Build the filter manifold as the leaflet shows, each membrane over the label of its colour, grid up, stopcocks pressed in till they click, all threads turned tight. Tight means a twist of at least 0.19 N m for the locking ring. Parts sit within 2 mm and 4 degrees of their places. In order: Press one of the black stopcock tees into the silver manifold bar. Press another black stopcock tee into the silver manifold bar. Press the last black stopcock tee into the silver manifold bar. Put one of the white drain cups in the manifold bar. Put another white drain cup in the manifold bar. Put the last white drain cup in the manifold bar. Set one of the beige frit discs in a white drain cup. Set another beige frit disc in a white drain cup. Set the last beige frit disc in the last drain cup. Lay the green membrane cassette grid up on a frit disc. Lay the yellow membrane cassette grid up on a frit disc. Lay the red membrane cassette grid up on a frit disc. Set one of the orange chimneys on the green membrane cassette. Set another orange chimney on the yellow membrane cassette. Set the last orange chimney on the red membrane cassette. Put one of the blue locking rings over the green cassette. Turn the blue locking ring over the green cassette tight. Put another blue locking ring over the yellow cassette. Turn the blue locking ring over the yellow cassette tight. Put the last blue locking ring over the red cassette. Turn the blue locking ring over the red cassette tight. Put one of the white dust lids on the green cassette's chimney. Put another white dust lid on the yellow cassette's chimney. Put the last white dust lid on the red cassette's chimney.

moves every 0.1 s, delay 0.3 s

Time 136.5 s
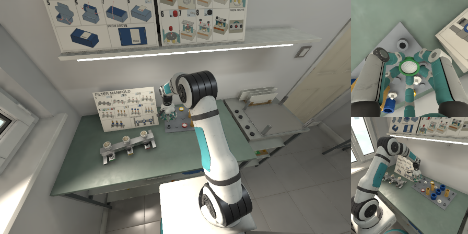C548 R490679408501600500495500600037t500472646i526492646m516521647r485521646l474492646e522557331

R457486472500490501500
R457486472500490501500
R457486471499490500500
R456487472499490500500
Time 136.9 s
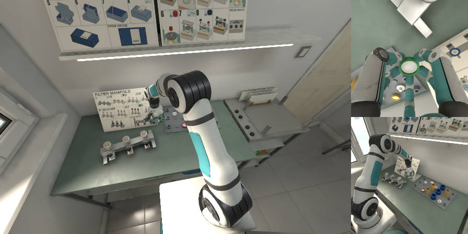C548 R471673396501600500480500598037t500472646i526492646m516521647r485521646l474492646e515553324

R456489472500490501500
R457492471500490501500
R456493471500490501500
R456493471500490500500
